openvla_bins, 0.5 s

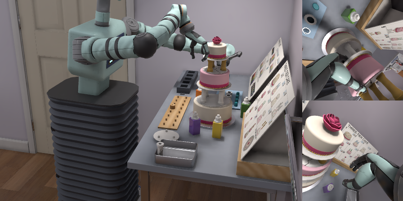R 202 -183 1670, 1 92 38, 82 21 -53, 37, tips 13 15 104, 18 64 105, 3 64 105. L 313 -127 1847, -42 11 -90, 8 -98 -15, 70, tips 13 0 106, 17 -82 105, 3 -82 106. Base. Camera 813, 0 -92 -39

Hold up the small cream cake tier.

128 128 128 128 128 128 116 128 128 128 128 128 128 128 128 128 132 124 137 128 128 128 247 128 132 126 128 124 128 128 124 128 128 128 128
